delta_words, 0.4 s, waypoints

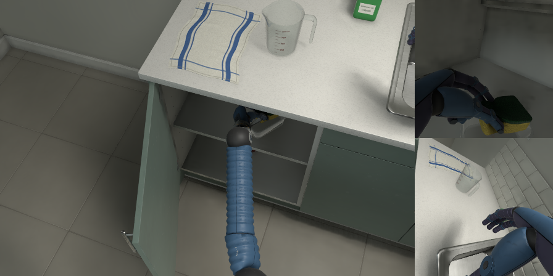R 503 816 735, 0 100 0, -41 0 91, 116, tips 15 -27 139, 23 111 142, 6 111 142, -11 111 137. L 118 1338 960, 65 60 47, 57 3 -82, 37, tips 15 -12 144, 24 -64 143, 7 -66 143, -9 -31 70. Camera 1449, -5 84 54, 100 6 0

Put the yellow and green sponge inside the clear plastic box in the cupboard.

R right 0 tipaway 0 L right 4 down 8 away 6 tipnear 5 cw 1 tipleft 8 close 15t500496500i499503500m500505498r500500500
